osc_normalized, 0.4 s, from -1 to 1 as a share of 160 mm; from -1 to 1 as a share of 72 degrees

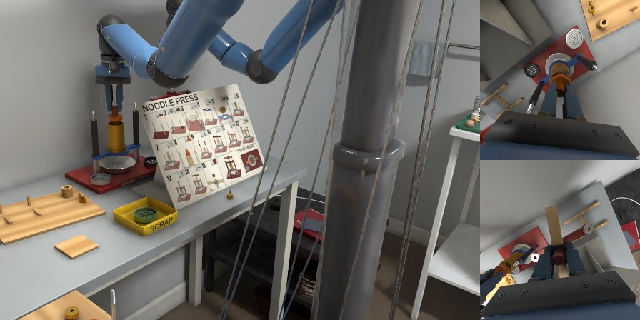R 619 -137 283, 20 -7 -98, -33 -94 0, 27. L 630 82 217, 0 1 -100, 71 70 0, 17. Base. Camera -467 909 595, 56 -74 -37, -78 -62 6

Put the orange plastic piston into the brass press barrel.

[0.000, 0.000, 0.000, 0.000, 0.000, 0.000, 1.00, 0.007, -0.006, -0.033, -0.007, 0.000, 0.000, 1.00, 0.000, 0.000, 0.000]
